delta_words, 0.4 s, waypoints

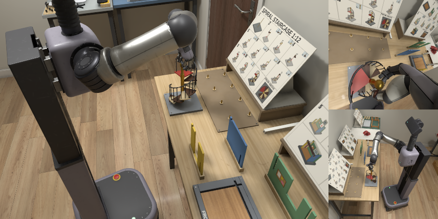R 46 632 991, -29 91 31, 62 42 -66, 31, tips 13 18 105, 20 61 105, 5 61 106, -9 34 55. Base. Camera 856, -3 67 74, 100 5 0

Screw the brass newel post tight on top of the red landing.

R away 2 ccw 62 open 1t499500500i500499500m500500500r500500499 B500500500
